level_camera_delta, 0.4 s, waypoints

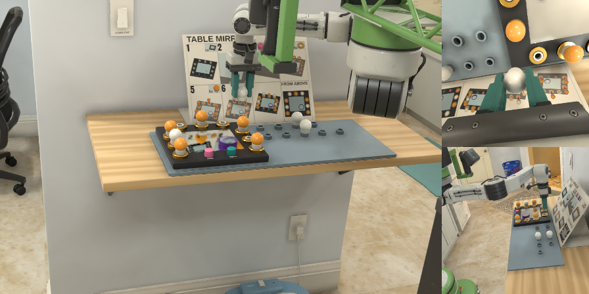R 95 594 1707, 0 100 0, -96 0 -28, 33. Base. Camera 730, 2 41 91, 100 -5 0

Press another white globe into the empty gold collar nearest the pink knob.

R359497458500500500467 B500500500
